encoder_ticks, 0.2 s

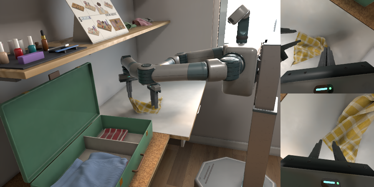R joints 80 -5 -89 77 -100 90 28, 570 164 59, 0 0 -100, 81 -59 0, 43. L joints 88 31 -87 73 88 -92 -1, 732 233 136, 0 0 -100, 69 73 0, 2. Torso joints 684. Base. Camera -114 1412 738, 50 -78 -38, -85 -52 -7
2961,1986,1035,2923,910,3068,2371,43,3055,2398,1056,2875,3048,1004,2032,2,684,0,0,2048

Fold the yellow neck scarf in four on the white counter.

2960,1986,1033,2923,907,3065,2372,43,3055,2398,1056,2875,3048,1004,2032,0,684,0,0,2048
